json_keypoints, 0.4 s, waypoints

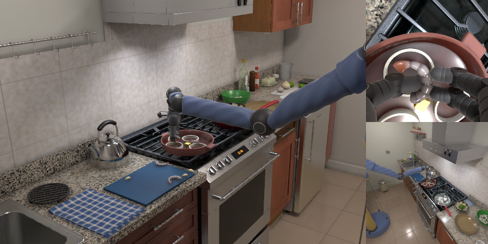R 769 -960 1002, 2 -24 -97, -13 -96 24, 11, tips 0 -19 158, 15 14 160, -15 15 159. Base. Camera 868 1058 1780, -7 -94 -32, -100 8 -3
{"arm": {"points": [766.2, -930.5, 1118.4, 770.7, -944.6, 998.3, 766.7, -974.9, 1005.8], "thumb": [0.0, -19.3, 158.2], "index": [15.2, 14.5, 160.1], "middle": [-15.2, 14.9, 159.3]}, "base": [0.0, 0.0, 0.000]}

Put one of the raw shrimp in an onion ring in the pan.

{"arm": {"points": [765.7, -934.0, 1094.0, 769.4, -953.6, 975.2, 766.9, -972.8, 980.0], "thumb": [0.0, -16.8, 157.1], "index": [15.2, 12.9, 158.8], "middle": [-15.2, 12.3, 157.9]}}
